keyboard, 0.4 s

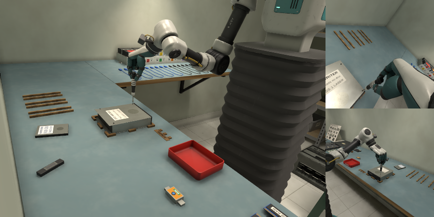R -89 266 916, -8 100 2, -80 -7 59, 3, tips 18 34 124, 15 62 125, 7 44 66, -9 41 58, -20 39 54. Base. Camera 1226, 4 40 92, 100 -9 0

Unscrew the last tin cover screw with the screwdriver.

> a2 w4 q44 x3
